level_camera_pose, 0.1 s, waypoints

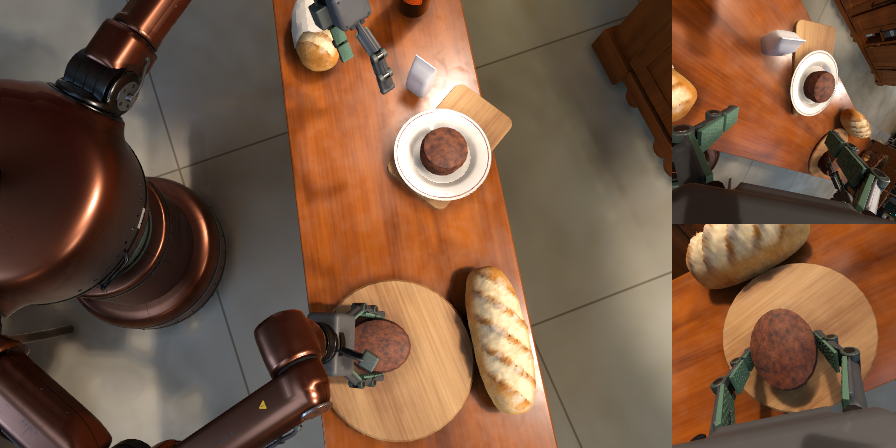R 69 943 -6, 53 85 -2, -4 0 -100, 98. L 55 842 484, 33 86 -39, 46 -51 -73, 138. Camera 999, 0 97 23, 100 0 0
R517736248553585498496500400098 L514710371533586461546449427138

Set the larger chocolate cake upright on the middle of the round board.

R525731244553585498496500400097 L514710371534586461546449427138
